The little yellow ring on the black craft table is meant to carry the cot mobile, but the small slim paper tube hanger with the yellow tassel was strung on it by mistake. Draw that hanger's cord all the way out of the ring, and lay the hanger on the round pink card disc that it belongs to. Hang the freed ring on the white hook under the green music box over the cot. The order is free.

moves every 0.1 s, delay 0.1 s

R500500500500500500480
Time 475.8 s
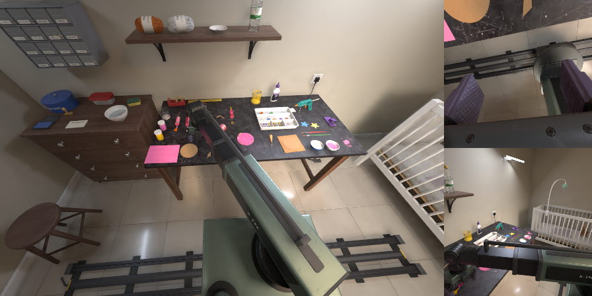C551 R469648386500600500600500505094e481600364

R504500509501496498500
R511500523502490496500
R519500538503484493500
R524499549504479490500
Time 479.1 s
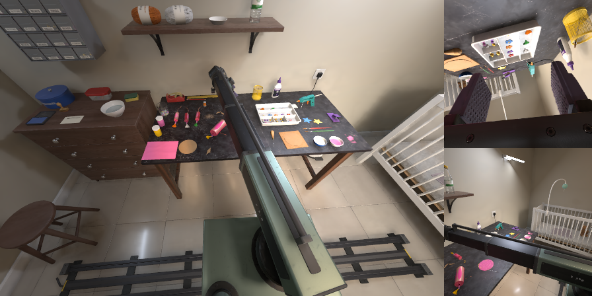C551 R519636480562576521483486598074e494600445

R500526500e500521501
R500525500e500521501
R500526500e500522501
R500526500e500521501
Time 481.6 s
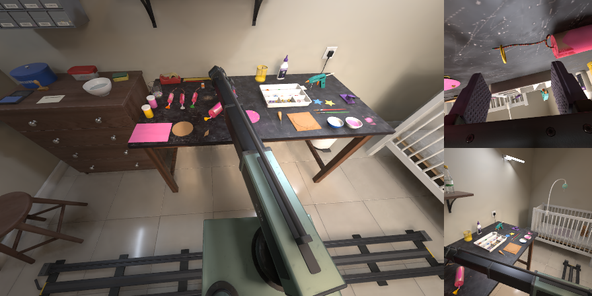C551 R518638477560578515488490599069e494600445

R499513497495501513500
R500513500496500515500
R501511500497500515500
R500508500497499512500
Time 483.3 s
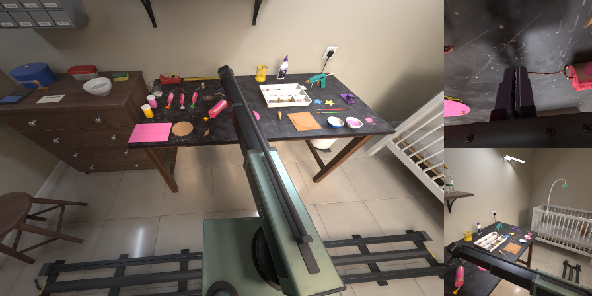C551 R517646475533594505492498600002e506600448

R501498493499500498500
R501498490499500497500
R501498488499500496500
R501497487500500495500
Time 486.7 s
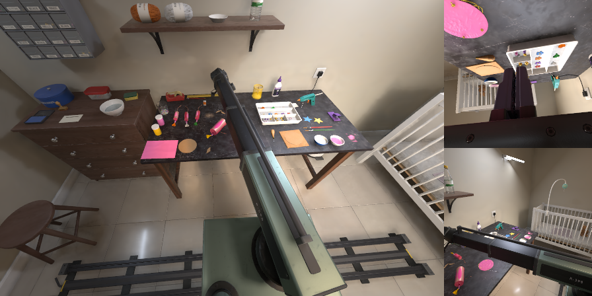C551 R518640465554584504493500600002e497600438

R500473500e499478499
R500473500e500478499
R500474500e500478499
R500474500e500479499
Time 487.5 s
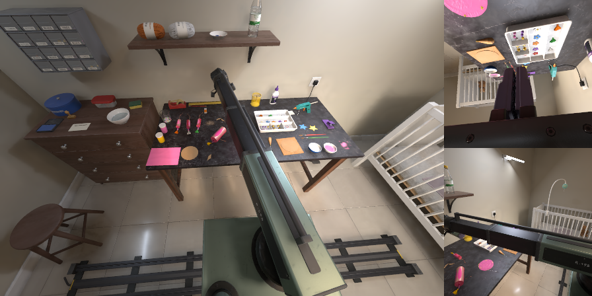C551 R518640465554584504493500600002e497600438

R501485500e502484499
R501491500e501491499
hold
hold
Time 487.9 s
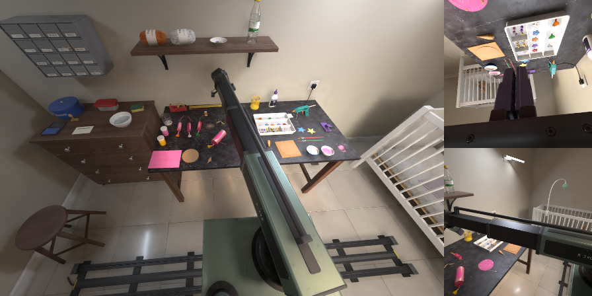C551 R518641465553585504492500600002e498600438

hold
hold
R519505497501502506500
R540510494502505513500
R559513489503508519500
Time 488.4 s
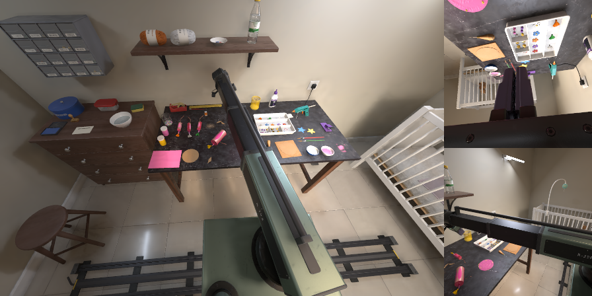C551 R522642464550586504494499600002e502599438

R569513484505510523500
R573511480507512525500
R572507478509513525500
R568503477511514524500
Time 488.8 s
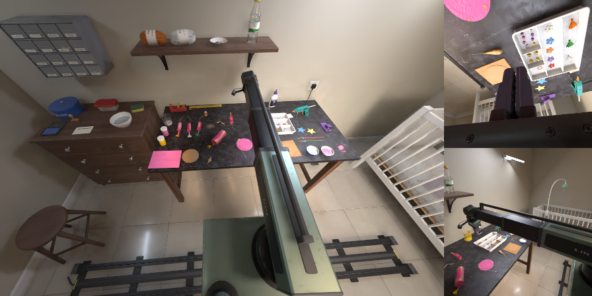C551 R550647457520598506510492599002e540600430

R565498476513515523500
R563494474514515521500
R562490472514516520500
R560486471515517519500
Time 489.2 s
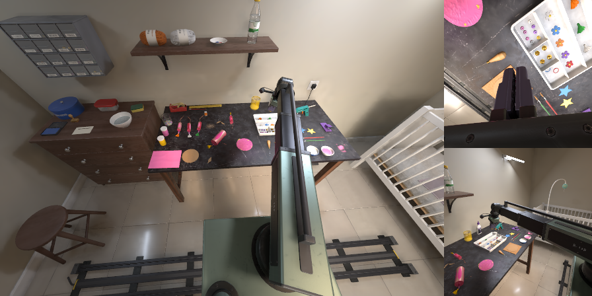C551 R579647447488596524536482591002e578600411

R559482470516517518500
R558479468517517517500
R558477466518518516500
R557475463518519515500
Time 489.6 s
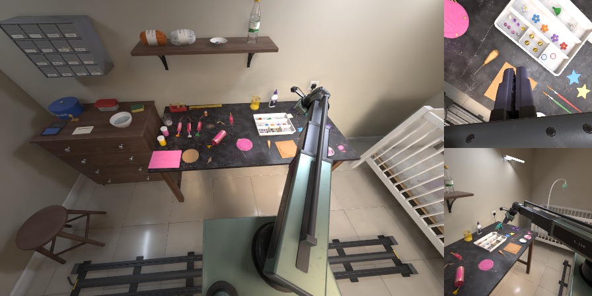C551 R606639433472581551564476573002e607600386

R557473460518519514500
R556471456518520513500
R555470453519520512500
R554468450519520511500
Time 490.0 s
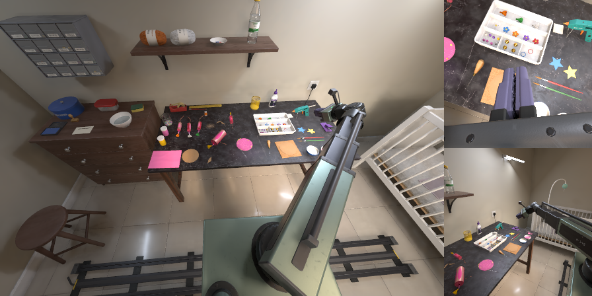C551 R631627415477557579587476543002e626600358

R553468447519521511500
R550469443519521510500
R548469440518521509500
R545470437518521508500
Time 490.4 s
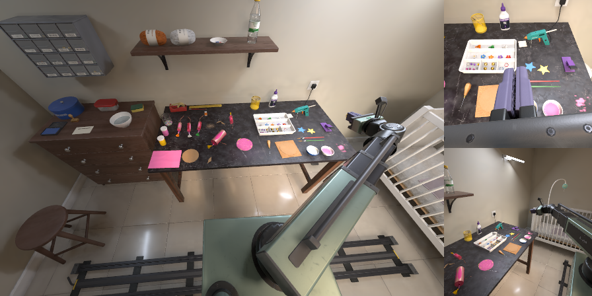C551 R655614391497529596599485508002e636600329

R540472437518520507500
R530478449514515505500
R519485465510511504500
R509493483
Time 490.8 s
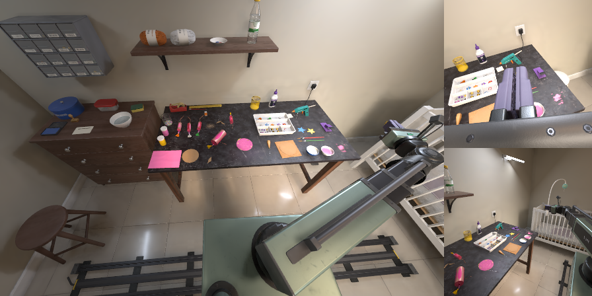C551 R672602364523506597597497478002e638600306

R502498496
R500500502500500500500
hold
hold
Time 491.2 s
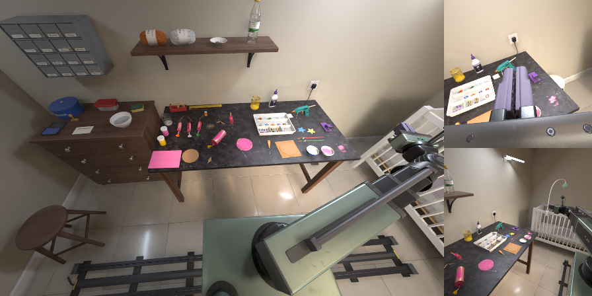C551 R674600359527502596596500473002e638600302

R500500500 B500498500
B500493500
B500488500
B501483500
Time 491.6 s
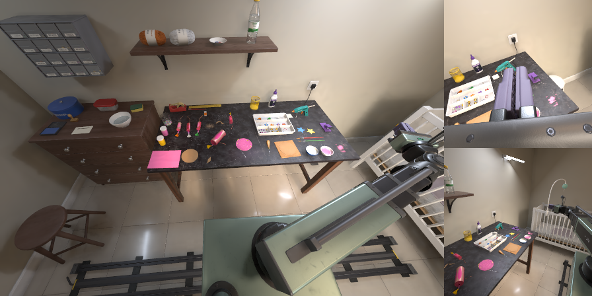C551 R674600359527502596596500473002e637600302

B501478500
B500473500
B501469500
B501465500
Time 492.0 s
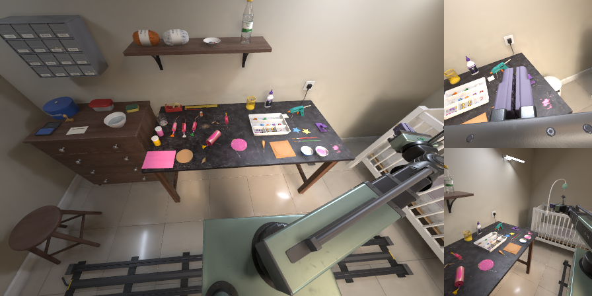C551 R674600359527502596596500473002e636600303

B500461500
B501457500
B502452500
B501449500
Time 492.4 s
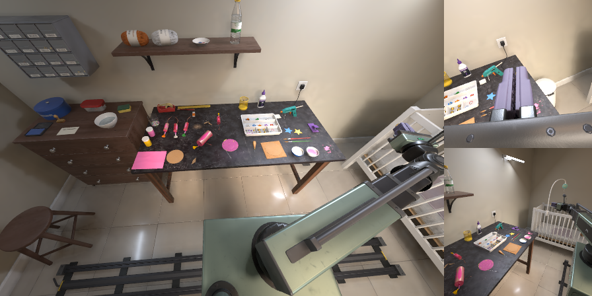C551 R674600359527502596596500473002e636600302

B501446500
B502443500
B501439500
B501436500
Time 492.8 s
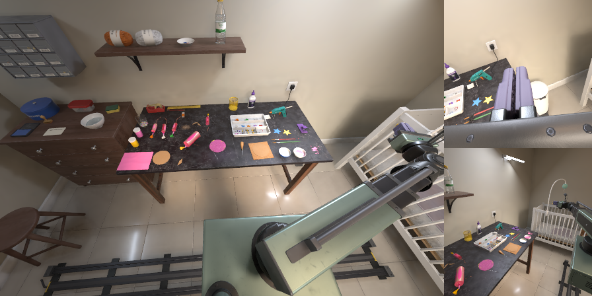C551 R674601359527502596596500473002e635600302

B502434500
B502433500
B501431500
B501429500
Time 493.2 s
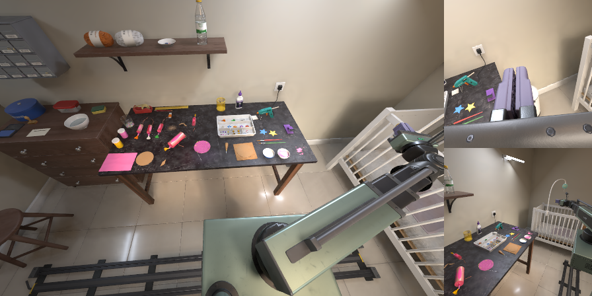C551 R674600359527502596596500473002e634600302

B502428501
B502427501
B502426500
B502426500
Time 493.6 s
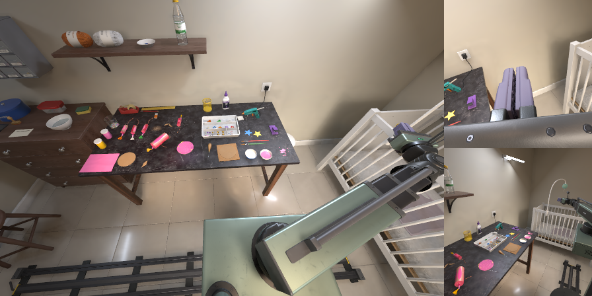C551 R674600359527502596596500473002e634600302

B501426500
B501427500
B502428500
B502429500
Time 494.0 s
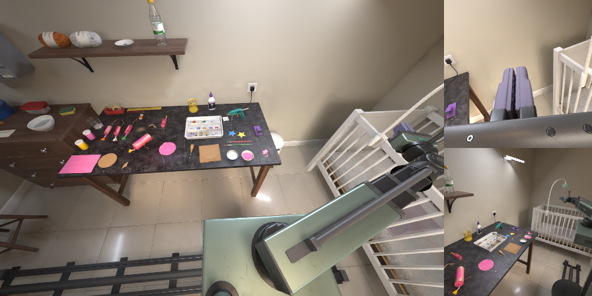C551 R674600359527502596596500473002e634600302

B501431500
B501432500
B502434500
B502437500
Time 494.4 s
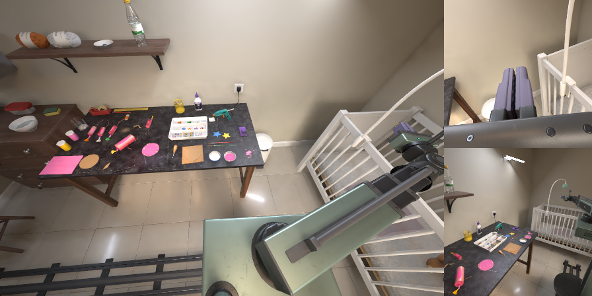C551 R674600359527502596596500473002e634600302

B501440500
B501442500
B501445500
B501449500
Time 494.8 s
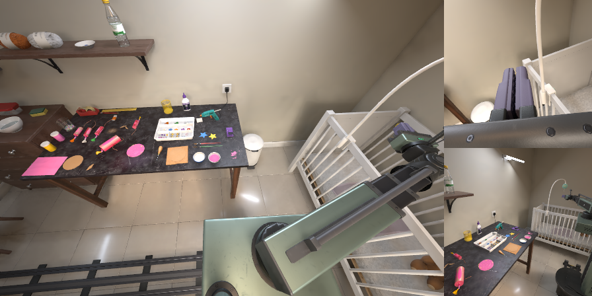C551 R674601359527502596596500473002e635600302

B501453500
B501457500
B501460500
B501464500
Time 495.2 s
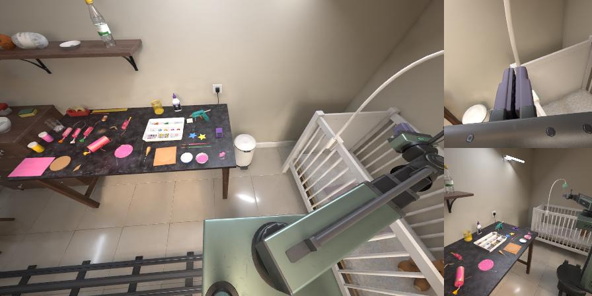C551 R674601359527502596596500473002e636600302

B501469500
B500474500
B500479500
B501483500
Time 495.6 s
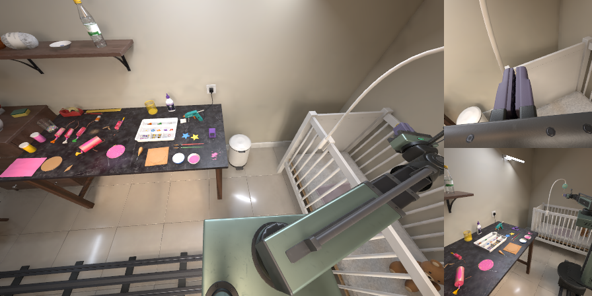C551 R674600359527502596596500473002e637600303

B501488500
B500493500
hold
hold
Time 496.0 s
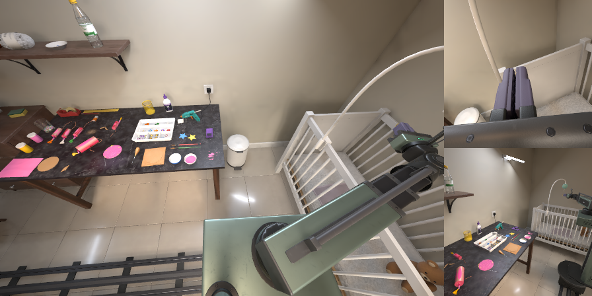C551 R674600359527502596596500473002e638600303

hold
hold
R501500500
R508497502502497500500
R516493504504494501500
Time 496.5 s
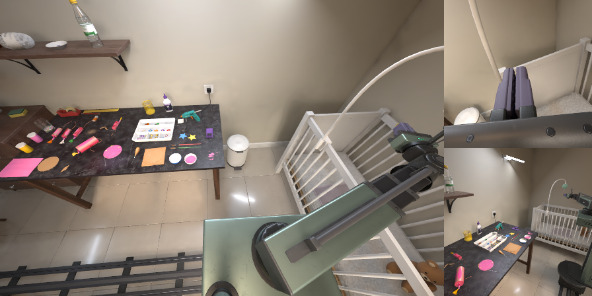C551 R674600359527502596596500473002e638600302

R524490505506492501500
R528487505508490500500
R530486505508489499500
R530485504509488499500
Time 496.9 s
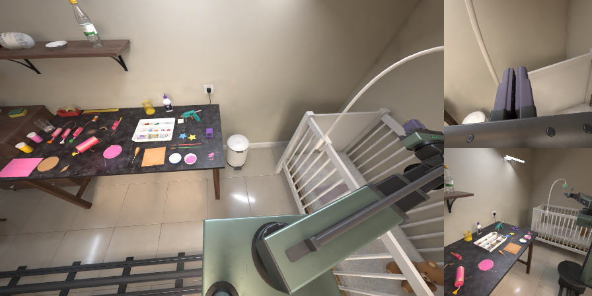C551 R684596361516494599599503484002e653600304

R530484502510488499500
R528484501509489498500
R522487500508492498500
R515491499506494499500
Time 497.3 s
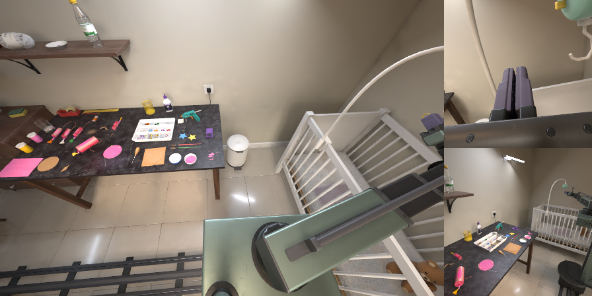C551 R697590363498480598600502502002e674600307

R508495499
hold
hold
hold
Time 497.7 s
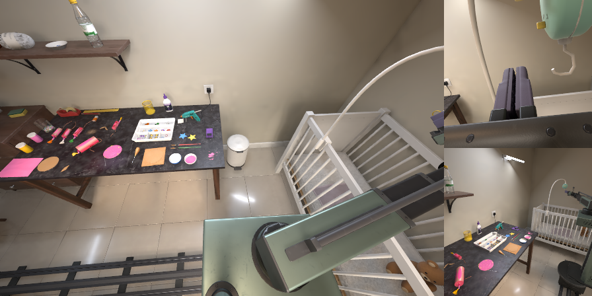C551 R701588362492475597600500508002e681600307

R502500502
R505500504
R508500506
R510500506
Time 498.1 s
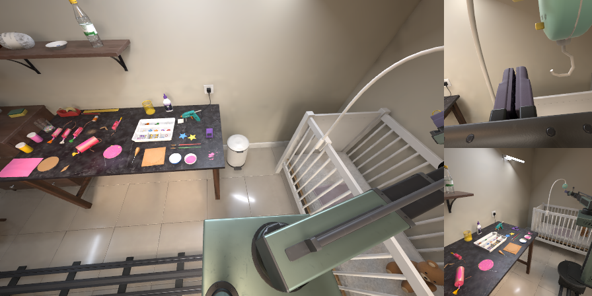C551 R702587363493475597600500508002e682600308

R511500506500501499500
R511500505
R512500503
R512500501
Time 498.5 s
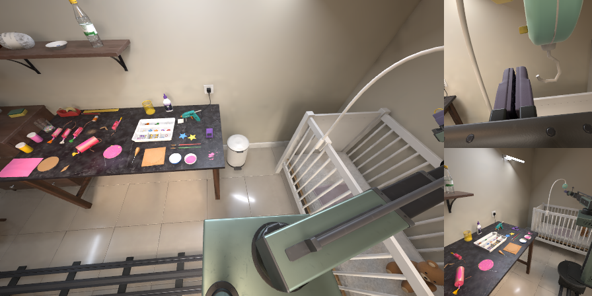C551 R707587366493475597600499507002e686600310

R512501501
R512502501499500500500
R511505501497500500500
R510506501496500500500
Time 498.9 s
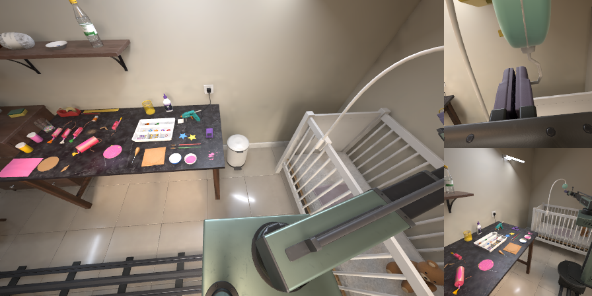C551 R712588366493476597600499507002e692600311

R507506501496500500500
R503506500497500500500
R500503500498500500500
R500501500
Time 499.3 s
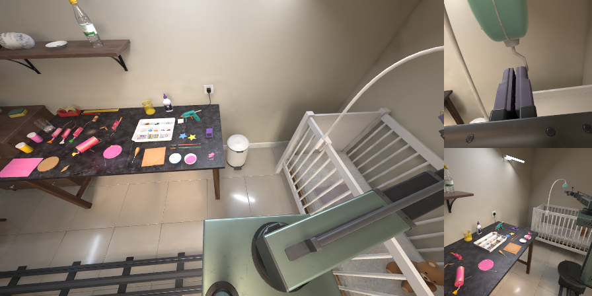C551 R715590366493481598600500507002e695600311

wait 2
R500500500500500500540
R500500500500500500540
R500500500500500500540
R500500500500500500540
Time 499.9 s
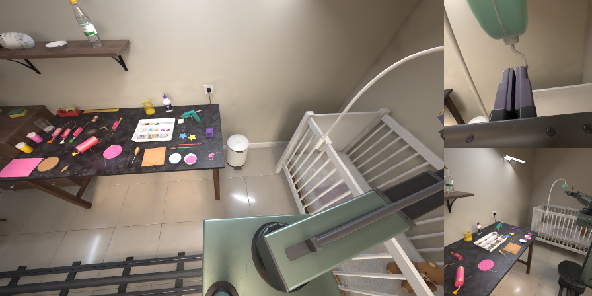C551 R715591366493482598600500507005e695600311

hold
hold
hold
hold
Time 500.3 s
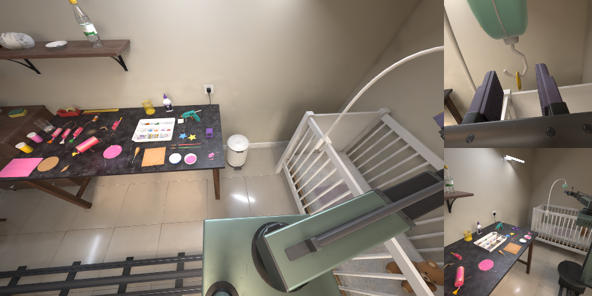C551 R715591366493482598600500507042e695600311

R500500499
R500500492
R501500483
R502500474
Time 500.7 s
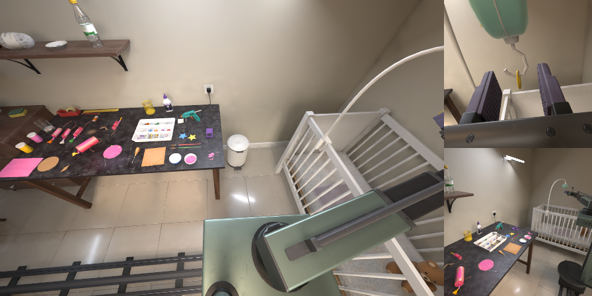C551 R715591365493482598600500507045e695600309

R502500470
R502500475
R502500483
R501500492
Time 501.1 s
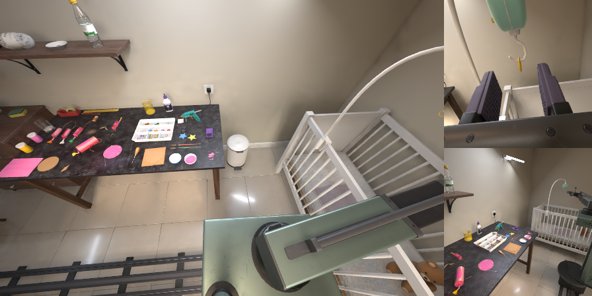C551 R716591354493482598600500507045e695600300

hold
hold
hold
B500501500
B500504500
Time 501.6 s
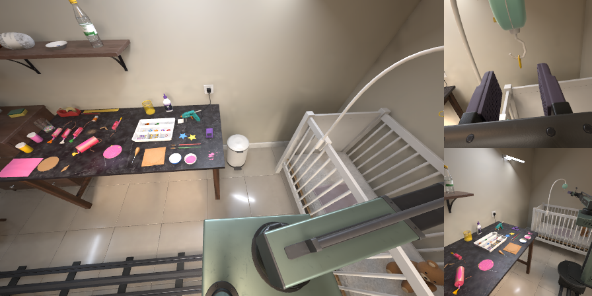C551 R716591351493482598600500507045e695600298

B500509500
B500514500
B499519500
B499523500
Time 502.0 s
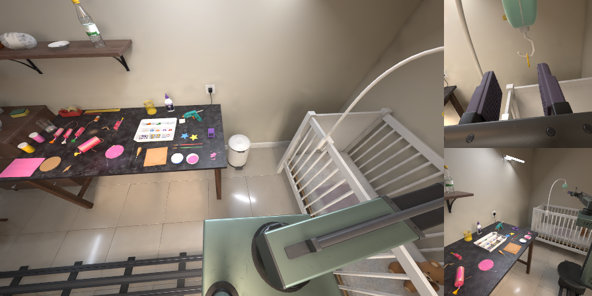C551 R716591351493482598600500507045e696600298

B500527500
B499531500
B499535500
B500539500
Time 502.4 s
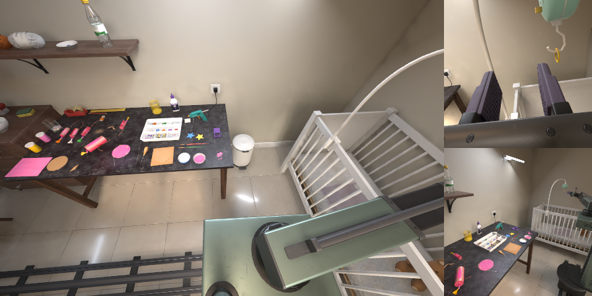C551 R716591352493482598600500507045e697600298

B499543500
B498547500
B499550500
B499554501
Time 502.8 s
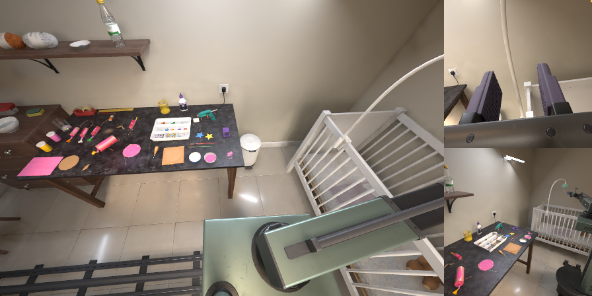C551 R716591351493482598600500507045e698600298

B499557501
B499560500
B498562500
B499564500
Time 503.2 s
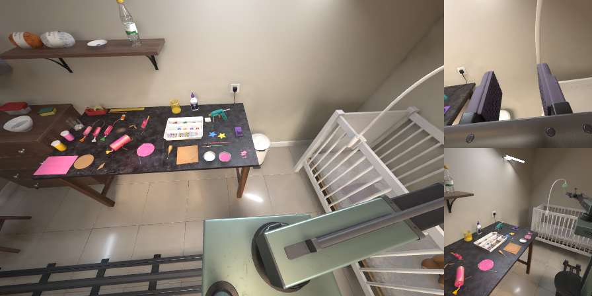C551 R716591351493482598600500507045e699600298

B499566500
B498569500
B499571500
B499571500
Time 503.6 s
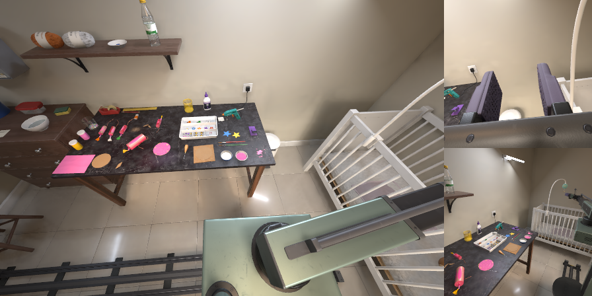C551 R716591352493482598600500507045e699600298

B498572501
B498573501
B499574500
B499574500
